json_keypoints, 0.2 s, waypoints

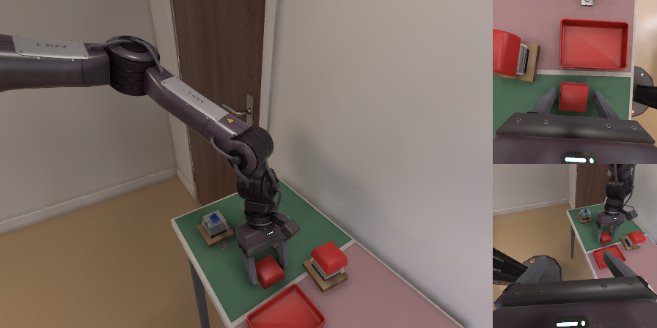R 359 -139 220, 12 75 -65, 99 -7 10, 110. L 550 38 25, 4 -31 -95, -99 -15 0, 72. Camera 373 -240 529, 32 76 -56, 93 -37 2
{"right": {"points": [345.1, -228.7, 298.9, 294.9, -134.6, 213.6, 423.9, -143.3, 227.2]}, "left": {"points": [544.5, 74.7, 138.9, 504.0, 30.8, 25.1, 595.3, 44.2, 24.8]}}

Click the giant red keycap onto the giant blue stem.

{"right": {"points": [344.8, -228.6, 298.9, 294.7, -134.7, 213.5, 423.7, -143.4, 227.2]}, "left": {"points": [545.3, 74.8, 139.2, 517.8, 32.7, 25.3, 583.4, 42.4, 25.2]}}
